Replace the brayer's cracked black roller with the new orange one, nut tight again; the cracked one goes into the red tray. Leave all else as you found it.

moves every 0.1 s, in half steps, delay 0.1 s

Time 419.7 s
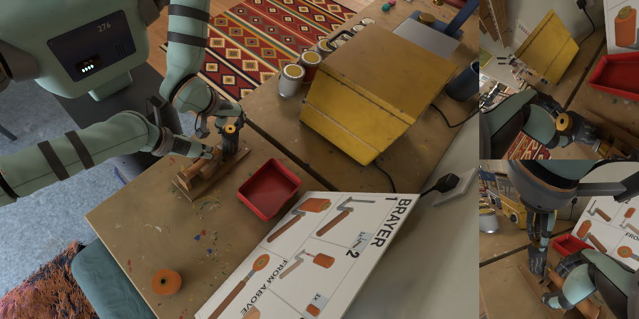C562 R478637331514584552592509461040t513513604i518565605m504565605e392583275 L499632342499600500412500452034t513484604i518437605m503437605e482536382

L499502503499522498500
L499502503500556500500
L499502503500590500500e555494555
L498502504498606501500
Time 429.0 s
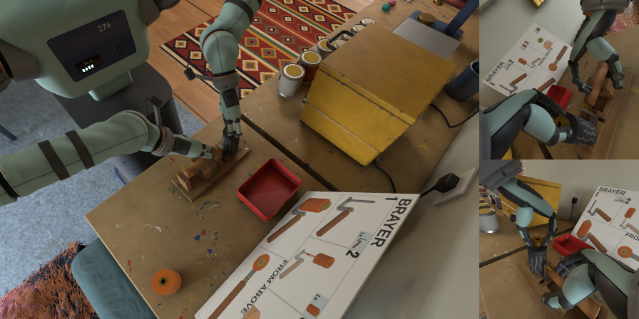C562 R479637331514584552592509461040t513513604i518565605m504565605e392583275 L498632342499600501452499588018t513476604i518448605m503443604e519557424

L498502501502390499500
L498502501503390498500
L499502503503388498500e416448393
L499504503503388498500e406450404
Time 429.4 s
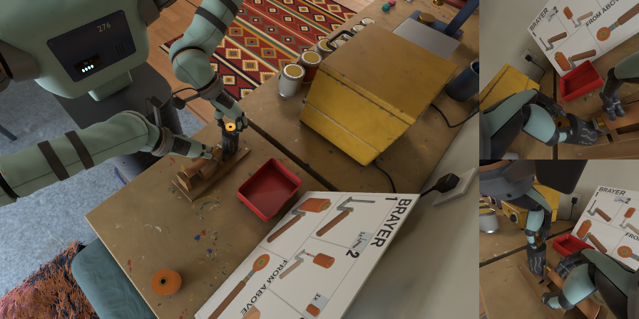C562 R478637331514584552592509461040t513513604i518565605m504565605e392583275 L498632342499600500406499534018t513476604i518448605m503444604e509548403

L499504506503390498500i500505499m500503499e373446404
L498502504502418499500t500496499i500502499m500502499e384456428
L498500501499456498500t499500500i499500500m500499500e433482463
L499502503500486500500t500502500i500499500
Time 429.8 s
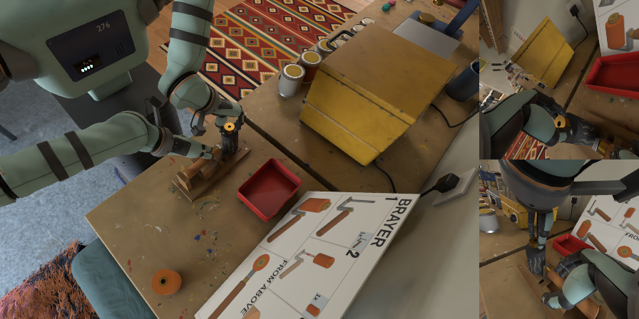C562 R478637331514584552592509461040t513513604i518565605m504565605e392583275 L499632342500600500408500460018t513476604i518447605m503443604e486537384

L498502504501508502500t501502500i500499500m500499500
L498502504500544500500t501503500i500498500m500498500
L497502502500582500500t500504500i500496500m500496500
L497500502500604500500t499505500i500492500m500496500
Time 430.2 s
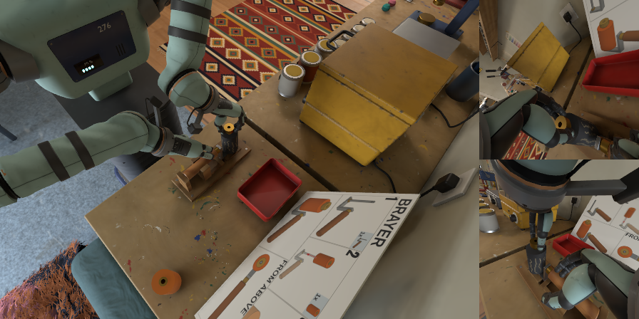C562 R479637331514584552592509461040t513513604i518565605m504565605e392583275 L499632342500600500405500468024t514480604i518446605m503441604e484535385

L498502504498610501500t498505501e587514582
L498502504499610503500t499502501m500499501e609542601
L499502503498610501500
L501502502498610501500
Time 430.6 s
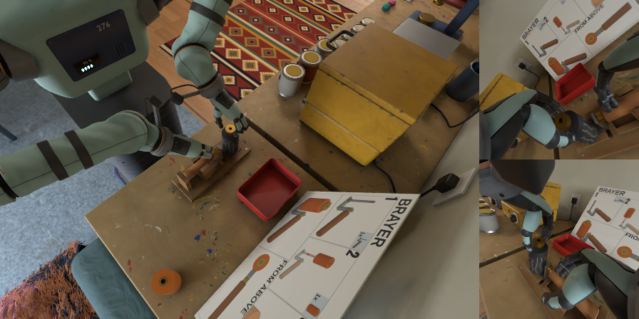C562 R478637331514584552592509461040t513513604i518565605m504565605e391583275 L498632342500600501416499555034t513485605i518438605m503438605e502538402

L499500503498610501500
L498500504497594502500e529524574
L498500504498574501500
L498500501498564501500
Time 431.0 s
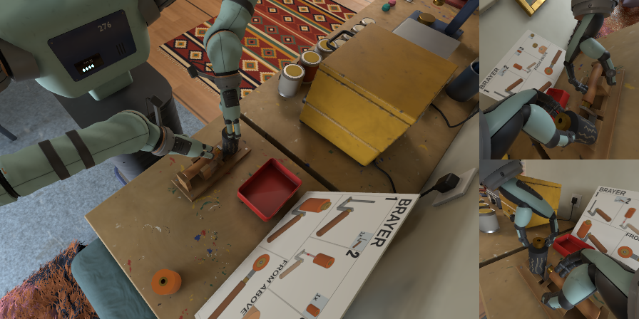C562 R479637331514585552592509461040t513513604i518565605m504565605e391583275 L498632343500600501476499597034t513484605i518438605m503438605e514547421

L498502501498560501500e496494505
L499502498498556501500e516524513
L499502498498554501500e538566525
L498502501500556500500e546588530
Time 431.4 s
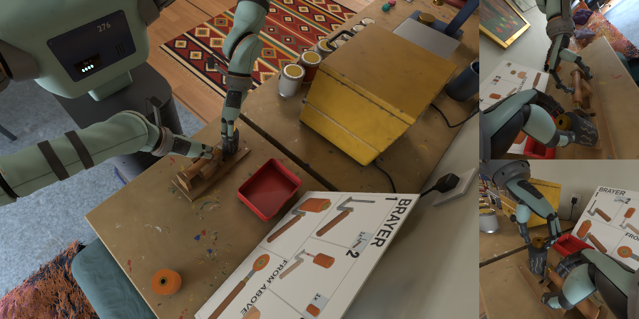C562 R478637331514584552592509461040t513513604i518565605m504565605e392583275 L498632342500600501520499598034t513484605i518438605m503438605e515548425

L501502504500562500500
L499502506500582500500
L497502502498600501500t500495500i500503500m500504500
L496502501499608503500t500493500i500505500m500505500
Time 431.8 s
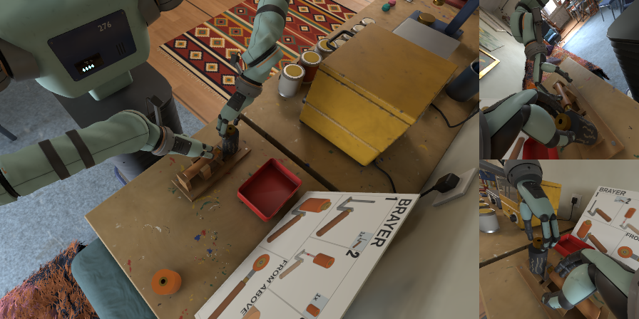C562 R479637331514585552591509461040t513513604i518565605m504565605e392583275 L499632343501600501569499572034t513484605i518438605m503438605e523565427

L497502499501602502500m500506500e506562432
L497502499500568500500t500495500i500505500m500505500
L498502501500532500500t500498499i500501500m500501500
L497502502502504499500t500493498i500503499m500501499
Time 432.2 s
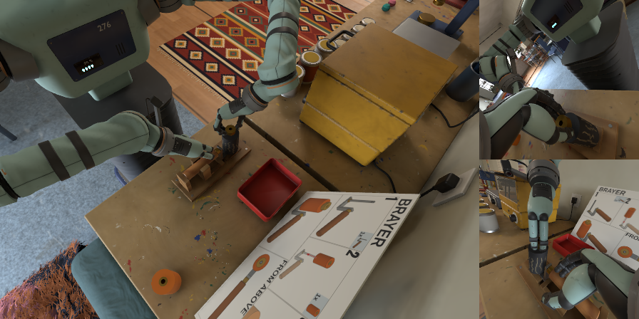C562 R479637331514584552592509461040t513513604i518565605m504565605e392583275 L499632342499600500598501522023t514479605i518443605m503444606e524577417

L497502502501478497500t500488496i499505498m500503498
L496502501501440497500t499487496i499506498m500504498
L496502501502408499500t500487496i499506498m501505498
L498500501500394500500i500506499
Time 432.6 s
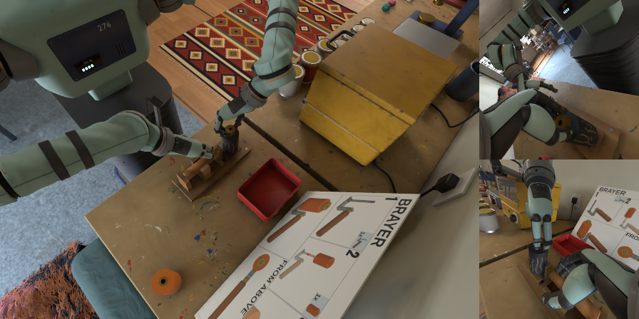C562 R479637331514584552592509461040t513513604i518565605m504565605e391583275 L498632343500600501592500539019t514476604i518445604m503444605e525577420

L498502501499394498500t501488497e487444546
L497502499499402498500m500506498
L497502499500412500500
L497502502500416500500
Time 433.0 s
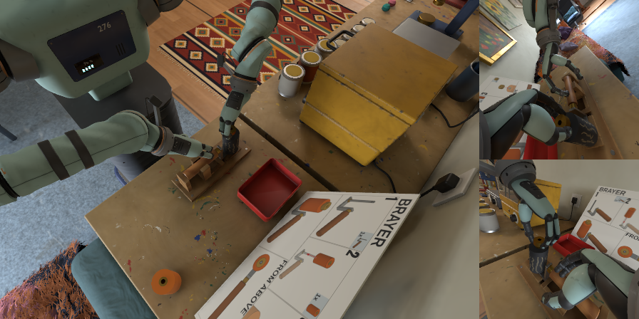C562 R478637331514584552592509461040t513513604i518565605m504565605e391583275 L498632342500600501537499593019t512476604i518445605m504443605e523566430

L497502502499416498500
L498502501499412498500
L500502500499402498500
L500502500501394497500
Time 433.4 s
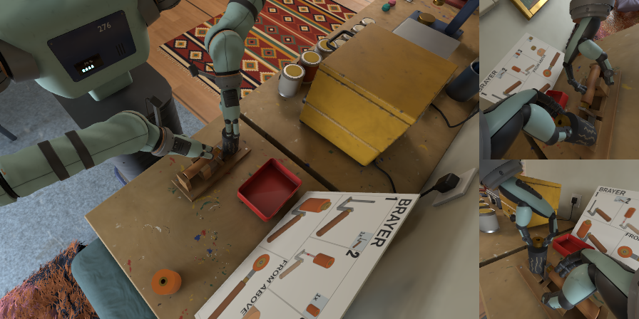C562 R479637331514584552592509461040t513513604i518565605m504565605e392583275 L498632342499600501464499593019t512476604i518445605m503443605e520559427

L500502500502392499500e462458398
L500502500502390499500
L501502502502390496500e422438388
L499502503503390498500t502489497i499506498
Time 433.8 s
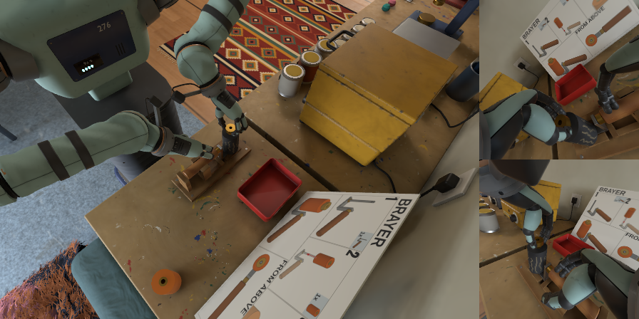C562 R478637331514584552592509461040t513513604i518565605m504565605e392583275 L498632342498600499407499537019t513476604i518445605m503443605e513551407

L498504504504390499500e393446402
L499504506504396499500t502491498i499504499m500504499e364442405
L501500504502428496500t500497499i500501500m500501500e391462435
L498500501501464497500t499500500i500499500m500499500e445488467
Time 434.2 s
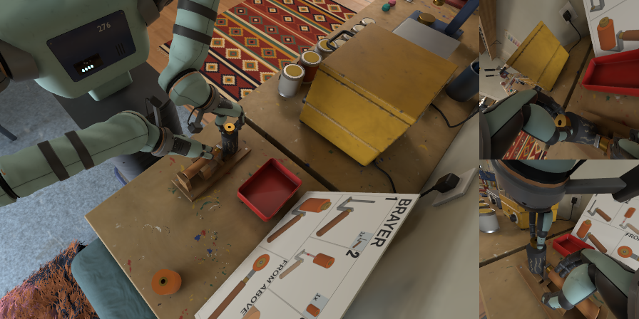C562 R478637331514584552592509461040t513513604i518565605m504565605e392583275 L498632342499600500408499461019t514476604i518445605m503444605e490538387

Lt499501500i500499500m500498500
L502502503500498500500t500502500i500498500m500498500
Lt500502500i500497500m500497500
Lt500505500i500495500m500495500
